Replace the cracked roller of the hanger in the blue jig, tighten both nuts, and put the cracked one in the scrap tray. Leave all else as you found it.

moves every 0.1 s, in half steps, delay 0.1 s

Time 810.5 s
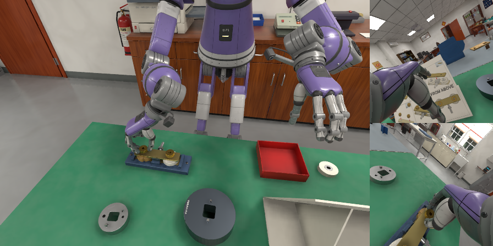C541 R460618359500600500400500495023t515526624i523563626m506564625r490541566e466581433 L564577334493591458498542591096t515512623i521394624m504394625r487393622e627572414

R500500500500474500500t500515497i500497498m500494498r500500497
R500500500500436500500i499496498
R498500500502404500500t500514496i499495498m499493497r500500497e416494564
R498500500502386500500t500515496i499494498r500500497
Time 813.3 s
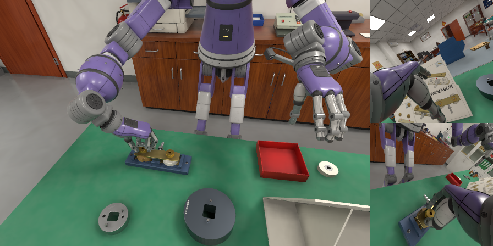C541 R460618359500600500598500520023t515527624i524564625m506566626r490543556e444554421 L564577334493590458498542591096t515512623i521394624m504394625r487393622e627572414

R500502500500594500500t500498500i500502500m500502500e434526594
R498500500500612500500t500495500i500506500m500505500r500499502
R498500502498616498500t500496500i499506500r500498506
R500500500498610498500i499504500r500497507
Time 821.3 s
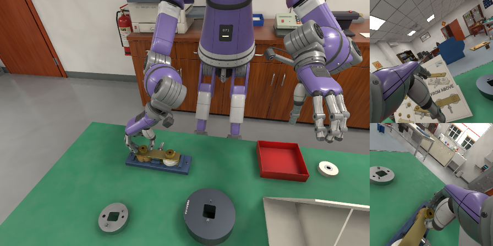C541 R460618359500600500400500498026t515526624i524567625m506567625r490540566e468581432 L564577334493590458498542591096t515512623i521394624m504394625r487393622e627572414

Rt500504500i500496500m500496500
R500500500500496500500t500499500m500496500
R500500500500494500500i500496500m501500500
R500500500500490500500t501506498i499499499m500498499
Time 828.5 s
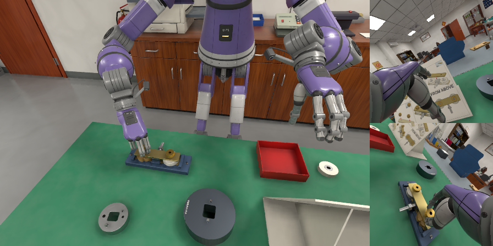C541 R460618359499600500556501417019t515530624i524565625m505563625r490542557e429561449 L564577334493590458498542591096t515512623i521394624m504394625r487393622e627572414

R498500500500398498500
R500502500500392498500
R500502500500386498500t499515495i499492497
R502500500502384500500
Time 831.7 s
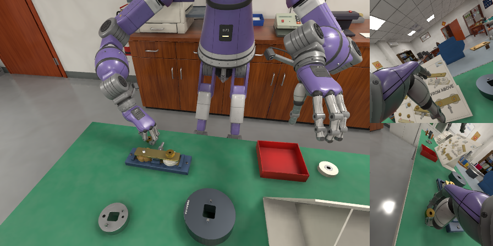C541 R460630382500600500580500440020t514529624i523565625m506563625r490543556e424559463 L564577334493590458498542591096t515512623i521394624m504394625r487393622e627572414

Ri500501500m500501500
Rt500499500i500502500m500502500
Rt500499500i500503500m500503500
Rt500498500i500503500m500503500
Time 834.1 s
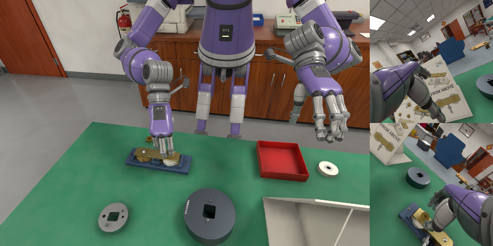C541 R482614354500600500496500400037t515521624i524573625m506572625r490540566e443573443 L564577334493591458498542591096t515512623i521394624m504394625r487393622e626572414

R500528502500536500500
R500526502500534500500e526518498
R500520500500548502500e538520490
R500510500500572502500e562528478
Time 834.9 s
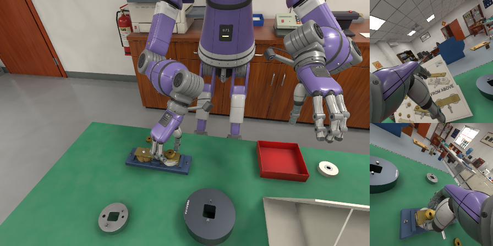C541 R482619354501600500415501447037t515521624i524573625m506572625r490540566e467582434 L564577334493590458498542591096t515512623i521394624m504394625r487393622e627572414

R502500502502578502500e570490454
R502500502502540502500
hold
hold
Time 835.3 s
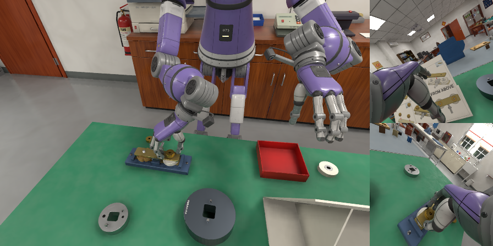C541 R482619355500600500402500481037t515521624i524573625m506572625r490540566e477581428 L564577334493590458498542591096t515512623i521394624m504394625r487393622e627572414

hold
hold
R500500500500498500500t500505500i500496500m501495500
R498500502500496500500
R498500502500494500500m500495500
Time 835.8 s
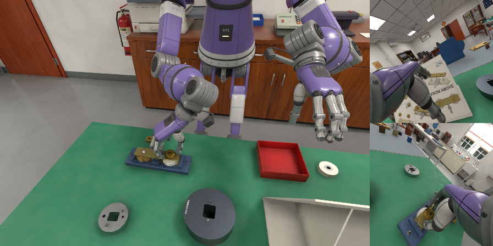C541 R482619355500600500402500479030t515524624i524570625m507569625r490540566e476581429 L564577334493590458498542591096t515512623i521394624m504394625r487393622e627572414

R500500502500494500500t500504500i500497500m500495500
R500500500500494500500i500497500m500495500
R500500500500494500500t500504500i500497500m500495500
R500500500500492500500t500499500i500497500m500495500
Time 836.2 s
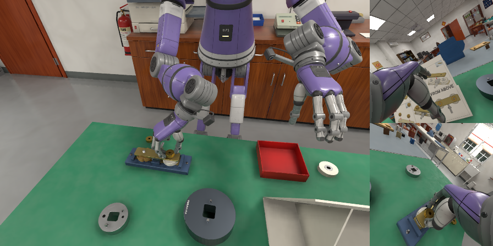C541 R482619355500600500403500475023t515527624i524566625m507563625r490540566e475581429 L564577334493590458498542591096t515512623i521394624m504394625r487393622e627572414

R500500500500482500500i500497501m499500500
R500502498500446500500i500497501m500501500
R500502498500408498500t500502500i500501500m500498499e414500548
R498500500502388498500t500509498i500498498m500494498r500500499
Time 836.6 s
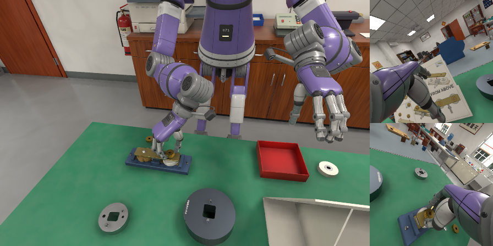C541 R482619354500600500419500442024t515525624i524564626m506563626r490540566e466582435 L564577334492591458498542591096t515512623i521394624m504394625r487393622e627572414

R498500500500384500500t501517496i499494498m500491497r500500497
R500500500500384500500t501522493i499491497m499489495e398460542
R500500500500384498500m500491496r500500497
R500500500502386496500i498490497m500490496r500500497
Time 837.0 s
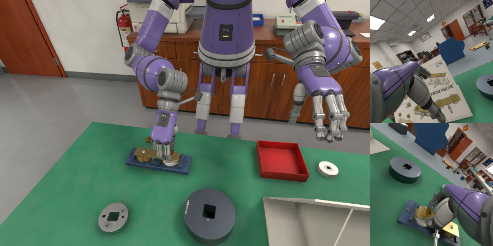C541 R482619355499600500489500401018t516529624i524564625m506561625r490540563e445575443 L564577334492590458498542591096t515512623i521394624m504394625r487393622e627572415

R500500500502388496500
R502500500500396498500t501519494m499489496r500500497
R500500500500400498500e474448464
R500500500502402498500i499489497r500501497
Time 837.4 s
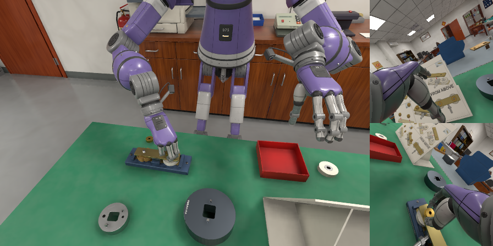C541 R482619354499600500561501421018t516529624i523564625m506561625r490540559e435563439 L564577334493591458498542591096t515512623i521394624m504394625r487393622e627572414

R498500500502402498500
R500500500502396498500
R500500502502390498500r500501499
R500500502502386500500
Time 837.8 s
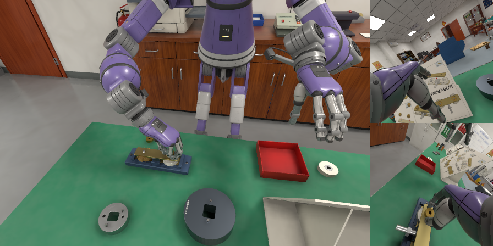C541 R482619354500600500598500483018t516530624i524565625m506561625r490542557e443559425 L564577334493590458498542591096t515512623i521394624m504394625r487393622e627572414

R500502502500386500500
R500500502500398500500r500501499
R500500502502440502500
R498500502502478502500
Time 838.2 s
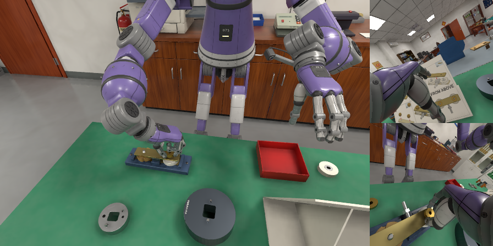C541 R482619354501600500588499548018t515529624i524564625m505560625r490543556e461552409 L564578334493591458498542591096t515512623i521394624m504394625r487393622e626572414

R498500502500496502500t501516495i499491497m500492496
Rt501519494m500491496
Rt502520494i499490497m500490496
Rt501514496i499493498m500493497
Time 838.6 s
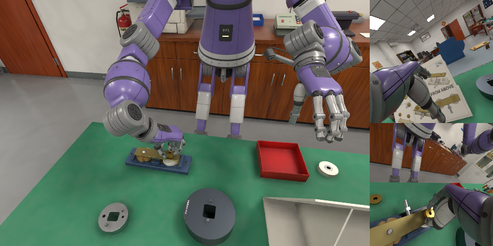C541 R483619354500600500587500550018t515529624i524564625m506560625r490543556e461551408 L564577334493590458498542591096t515512623i521394624m504394625r487393622e627572414

R496500502500506500500t501504499i500498499m500498499
R496498502500512500500t500499500i500501500m500501500
R496500502500518500500t500499500i500502500m500501500
R498500502500530500500t501498500i500502500m500501500
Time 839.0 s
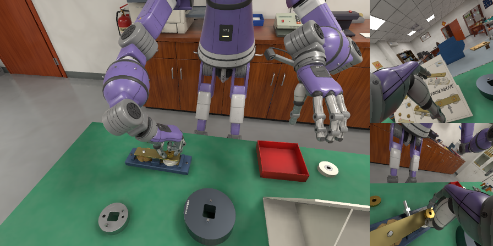C541 R482619354500600500590500544022t514527624i524565625m505563626r490543556e459553410 L564577334492590458498542591096t515512623i521394624m504394625r487393622e627572414

R498502500500564500500t501498500i500502500m500502500e430522558
R498502500498598500500t501494500i500506500m500508499r500499502
R496500502498616500500i500504500m500510499r500499505
R498498500498616498500t500498500i500503500m501509499r500499505
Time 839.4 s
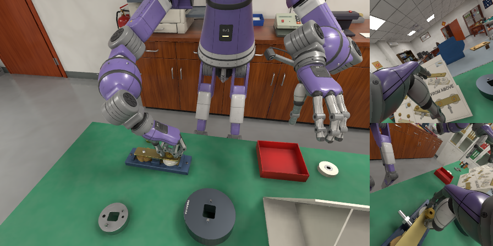C541 R482619355498600501599502486033t515522624i524570625m505570625r490542558e443558425 L564577334492590458498542591096t515512623i521394624m504394625r487393622e627572414

R502498500498610498500m501505500r500499506
R504498500498602498500m501499500r500499505
R502496500496598498500r500499504e480520554
R502496500496594498500
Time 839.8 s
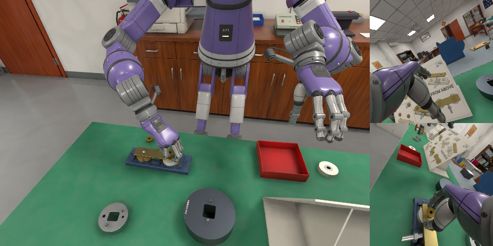C541 R482619355499600502563502422035t515522624i524571625m507573625r490541565e435562438 L564577334492590458498542591096t515512623i521394624m504394625r487393622e627572414

R502498500496596498500i499501500
R504498498496602500500r500500501
R502498498498612500500
R500496498498614500500
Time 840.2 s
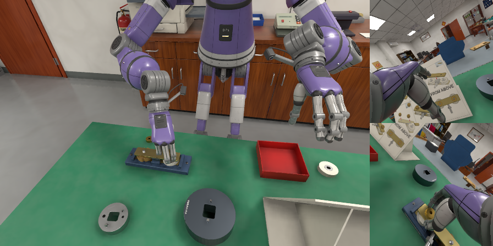C541 R482619355500600501494501400035t515522624i523572625m507572625r490540566e442572442 L564577334493591458498542591096t515512623i521394624m504394625r487393622e627572414

R500498498498616502500i501500500
R502498500498618502500
R502498500500614502500e602524448
R502498500500618502500
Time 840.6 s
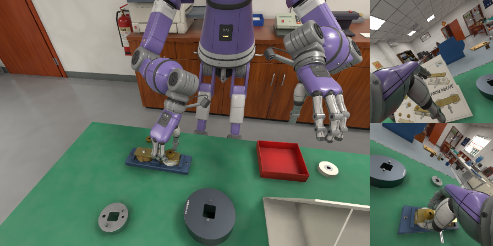C541 R482619355501600500423501437035t515522624i524571625m507572625r490540566e462580435 L564577334493590458498542591096t515512623i521394624m504394625r487393622e626572414

R502498500500604502500
R504500502500558502500
R502500502500520502500
hold
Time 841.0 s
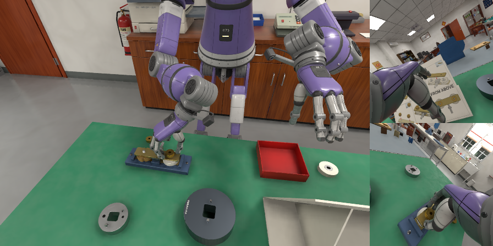C541 R482619355500600500402500480035t515522624i524572625m507572625r490540566e475580428 L564577334493590458498542591096t515512623i521394624m504394625r487393622e627572414

hold
hold
R500500500502498500500t500503500i500497500m500497500
R500500500502496500500t500504500i500496500m500496500
R500500500500494500500t500504500m500496500
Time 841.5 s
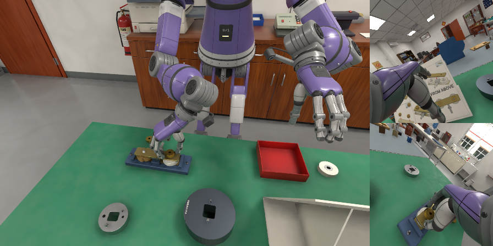C541 R482619355500600500402500479032t515524624i524570625m507570625r490540566e475580428 L564577334493590458498542591096t515512623i521394624m504394625r487393622e627572414

R500500500t500504500i500496500m500496500
R500500500500496500500t500504500i500496500m500496500
R498500500500494500500t500499500i500496500m500496500
R498500500500490500500i500496500m500496500
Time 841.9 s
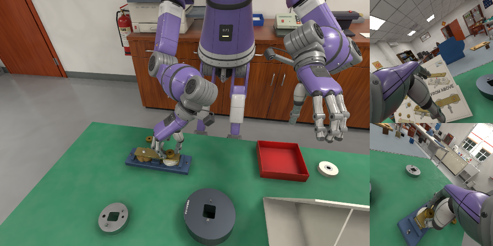C541 R482619355500600500403500476023t515527624i524565625m507565625r490540566e474580429 L564577334493590458498542591096t515512623i521394624m504394625r487393622e627572414

R498500500500482500500i500496500m500496500
R500500500500446500500i500501500m500496500e446500526
R500502500500408500500t500507499i499499500m500499500r500500499
R500500500500388500500t501513497i499495498m499496498r500500497
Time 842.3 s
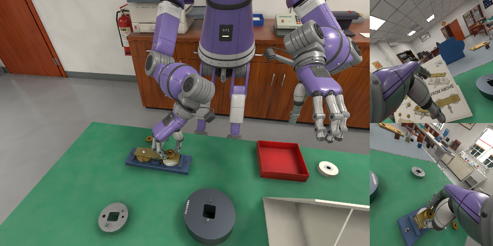C541 R482619355499600500414500450023t515525624i524564625m507562625r490540566e463580434 L564577334492590458498542591096t515512623i521394624m504394625r487393622e627572414

R502500500500384498500t501518495i498491497m499494496e396472550
R502500500502386498500r500500497
R500500500502384498500i498490497m500493497r500500497
R500500500500388498500
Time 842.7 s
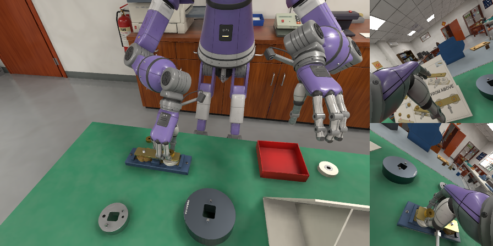C541 R482619355499600501480501402019t515529624i523564625m506562624r490541562e443573442 L564577334492590458498542591096t515512623i521394624m504394625r487393622e627572414

R500500502500390498500t501515496r500500497
R500500502502396498500e454434476
R498500502502404498500r500501497
R498500500502408498500
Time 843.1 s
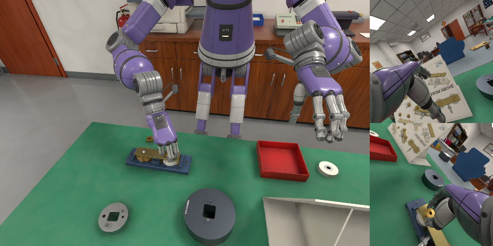C541 R482619355499600500554501416019t515529624i523564625m506562624r490541559e434561439 L564577334493591458498542591096t515512623i521394624m504394625r487393622e627572414

R498500500502406498500
R498500502502402498500t501514496i499489497r500501498
R498500502502396498500
R500500502502390500500
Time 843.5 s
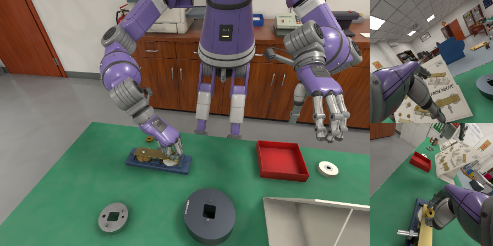C541 R482619354500600499595500469019t515529624i524564625m506562625r490542557e441558427 L564577334493591458498542591096t515512623i521394624m504394625r487393622e627572414

R500500502502384502500
R498500502502390502500
R498500502502430500500
hold
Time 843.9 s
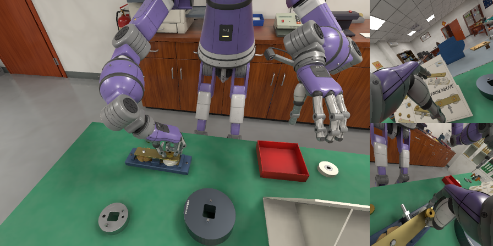C541 R482619354501600500589500545019t514529624i524563625m506562625r490542556e460551409 L564577334493591458498542591096t515512623i521394624m504394625r487393622e626572414

hold
R498500500
hold
hold
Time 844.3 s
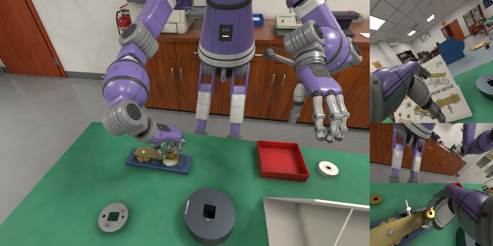C541 R482619355501600500587499549019t514529624i524563625m506562625r490542556e461551408 L564577334493590458498542591096t515512623i521394624m504394625r487393622e627572414

R498498500500504502500t502511497i498493498m500494498r500501500
R498498500500510502500t501504499i499498499m500498499r500501500
R498498500498516500500t500499500i500501500m500501500r500499500
R498498500498528500500t500499500i500501500m500501500r500499500
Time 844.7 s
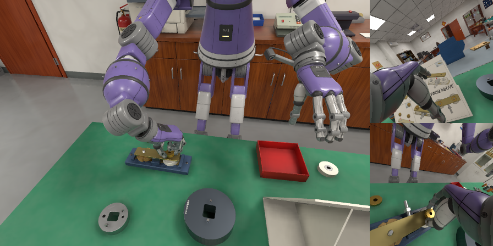C541 R482619355500600500589500546020t513528624i524564625m506563625r490543556e458552410 L564577334493591458498542591096t515512623i521394624m504394625r487393622e627572414

R500500500500562500500t500498500i500501500m500501500e430520554
R500502500500596500500t500498500i500502500m500502500
R498502502498614498500t501495500i500506500m500506500r500500502
R500496500496616498500m500507500r500499505
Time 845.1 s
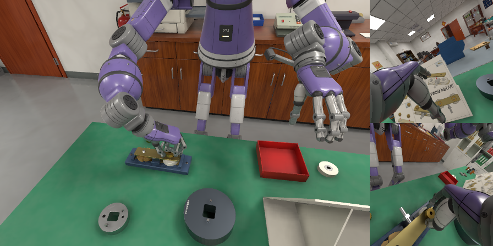C541 R482619355499600501600501499025t513526624i524566625m506566625r490542556e443557424 L564577334492591458498542591096t515512623i521394624m504394625r487393622e627572414

R502496500498610498500i499505500m501506500r500499505
R504496498498600498500i499503500m501502500r500499506
R504498498496594498500t501500501i500501500r500499505
R504498500496594498500m500499500r500499504
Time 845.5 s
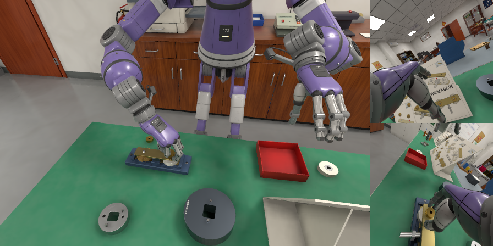C541 R482619355498600502571502430035t514522624i523572625m507573625r490541563e434559437 L564577334492590458498542591096t515512623i521394624m504394625r487393622e627572414

R504498502496594498500i500499500m500499500
R502496500496602498500r500500501
R502496498496612500500
R502496498498614500500
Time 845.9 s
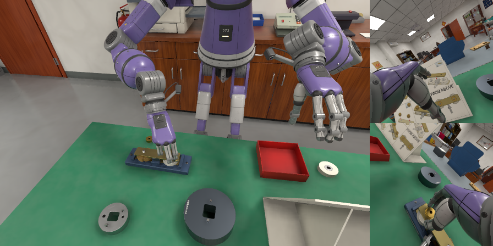C541 R482619355500600501508501400034t515522625i524571625m507572625r490540566e439569441 L564577334493591458498542591096t515512623i521394624m504394625r487393622e627572414

R502498498498614500500
R502500498498616502500
R502500500500618502500
R502498502500616502500
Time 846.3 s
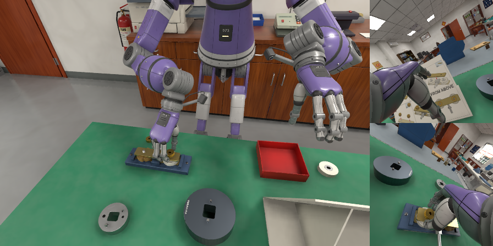C541 R482619354501600500432501426034t515522625i524571625m507572625r490540566e458579435 L564577334493590458498542591096t515512623i521394624m504394625r487393622e626572414

R504498502500608502500e602500442
R504500502500568502500
R502500500502526502500
hold
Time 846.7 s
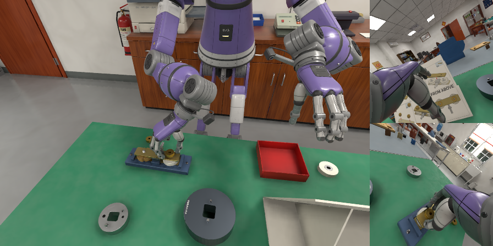C541 R482619355500600500402500479034t515522625i524571625m507572625r490540566e472579427 L564577334493590458498542591096t515512623i521394624m504394625r487393622e627572414

R502498500500500500500
hold
hold
R500500500500498500500t500504500i500497500m500497500
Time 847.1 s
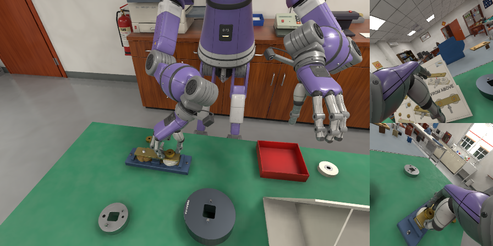C541 R482619355500600500402500480034t515522625i524571625m507572625r490540566e472579427 L564577334493591458498542591096t515512623i521394624m504394625r487393622e627572414

R500500500500496500500t500506500i500495500m500495500
R500500500500496500500t500506500i500495500m500495500
R500500500500496500500t500506500i500495500m500495500
R498500500500494500500t500501499i500495500m500495500
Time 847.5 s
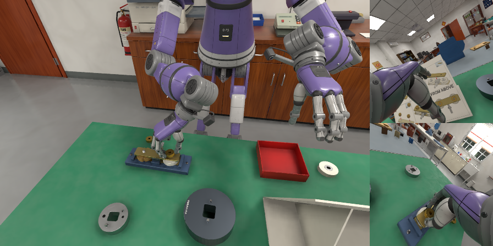C541 R482619355500600500403500477023t515528625i524566626m507566625r490540566e472579427 L564577334493590458498542591096t515512623i521394624m504394625r487393622e627572414

R498500500500494500500i500497500m500495500
R498502500500492500500t500506498m500499499
R500502500500482500500t501514497i499496498m499498498r500500498
R500500498500446500500t502520495i499493498m499495498r500500497
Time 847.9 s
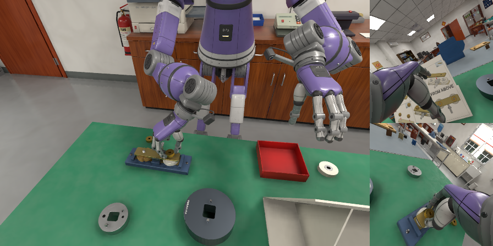C541 R482619355500600500405500470021t515528624i524564626m506564625r490540565e470579429 L564577334493590458498542591096t515512623i521394624m504394625r487393622e627572414

R500500498500408500500t502520494i499492497m500494497r500500497e414494544
R498500500500388500500t502518495m500493498r500500497
R498500500500384500500i499491497r500500497
R500500500502382498500t501518495r500500497
